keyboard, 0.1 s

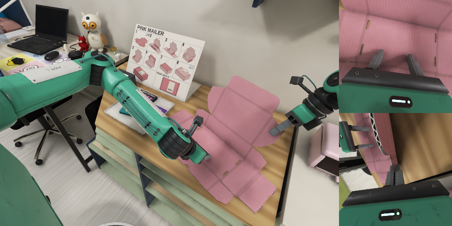R 348 429 359, -45 89 5, 75 35 56, 2. L 127 557 371, 52 76 39, 60 0 -80, 62. Base. Camera 575, 1 70 72, 100 -1 0

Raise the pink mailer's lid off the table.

R> x2 L> x1
